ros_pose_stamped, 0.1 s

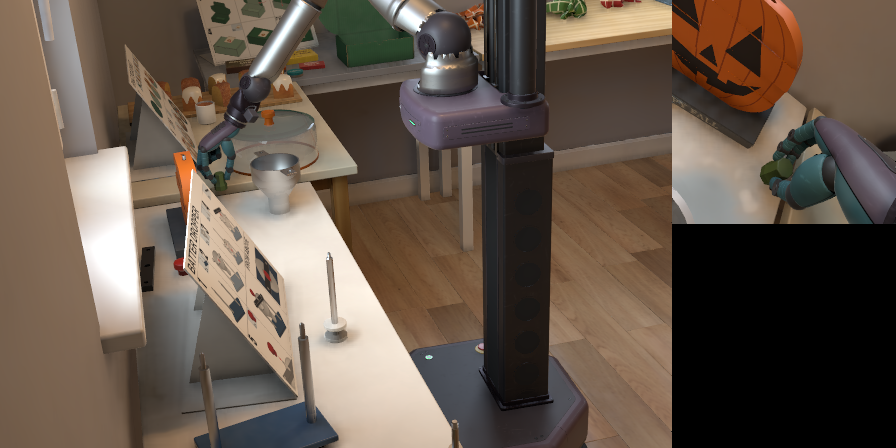R 568 -246 832, 0 0 -100, 100 6 0, 18, tips 14 30 124, 24 62 126, 6 63 125, -10 41 57, -22 41 52. Base. Camera 580 1911 1668, -12 -90 -42, -98 17 -8
pose: {position: {x: 0.5681, y: -0.2461, z: 0.8323}, orientation: {x: 0.684, y: 0.729, z: -0.001, w: 0.001}}
gripper: {position: 0.0178}
thumb: {thumb_x: 0.0143, thumb_y: 0.0296, thumb_z: 0.1245}
index: {index_x: 0.0242, index_y: 0.0621, index_z: 0.1259}
middle: {middle_x: 0.0057, middle_y: 0.0627, middle_z: 0.1252}
ring: {ring_x: -0.0095, ring_y: 0.0414, ring_z: 0.0568}
little: {little_x: -0.0216, little_y: 0.0411, little_z: 0.0515}
base: {forward: 0.0000, left: 0.0000, turn_left: 0.000}

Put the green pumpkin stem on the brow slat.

pose: {position: {x: 0.5721, y: -0.2404, z: 0.8895}, orientation: {x: 0.678, y: 0.735, z: -0.002, w: 0.000}}
gripper: {position: 0.0031}
thumb: {thumb_x: 0.0168, thumb_y: 0.0495, thumb_z: 0.1184}
index: {index_x: 0.0223, index_y: 0.0514, index_z: 0.1230}
middle: {middle_x: 0.0055, middle_y: 0.0548, middle_z: 0.1221}
ring: {ring_x: -0.0105, ring_y: 0.0424, ring_z: 0.0558}
little: {little_x: -0.0214, little_y: 0.0412, little_z: 0.0510}
base: {forward: 0.0000, left: 0.0002, turn_left: 0.000}
